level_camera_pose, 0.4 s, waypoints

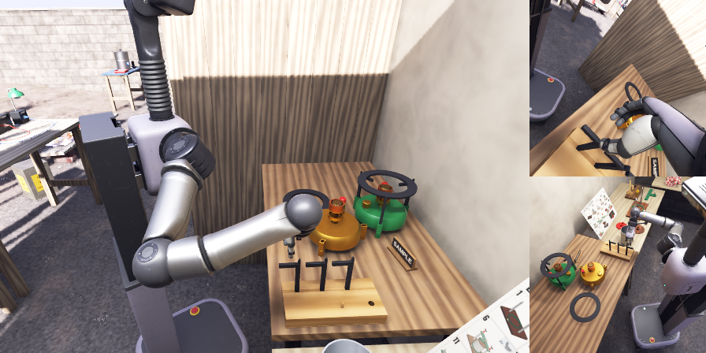R 58 503 554, 1 100 0, -4 0 100, 31, tips 12 17 105, 20 61 105, 5 61 105, -8 34 55. Base. Camera 697, 0 48 88, 100 1 0
R514626388501600500496500600031t500500500i500500500m500500500r500500500 B500500500

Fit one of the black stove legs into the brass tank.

R515640389500600500496500600031
